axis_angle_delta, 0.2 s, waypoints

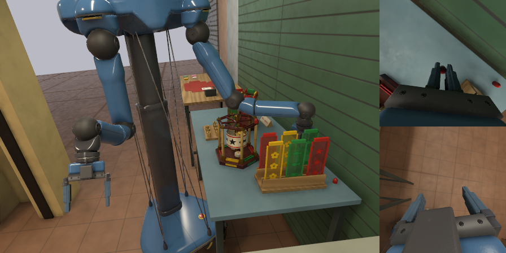R 425 -426 1007, 44 -27 -85, -18 -96 22, 94. L 462 551 861, -15 29 -95, 99 3 -14, 16. Base. Camera 995 -374 1447, -80 43 -42, 51 85 -9

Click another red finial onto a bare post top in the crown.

right position: 0.0 0.0 0.0
left position: -2.2 -3.6 2.4; rotation: 0.14 0.39 -0.91 2.7; gripper: 0.0
base: 0.0 0.0 0.0
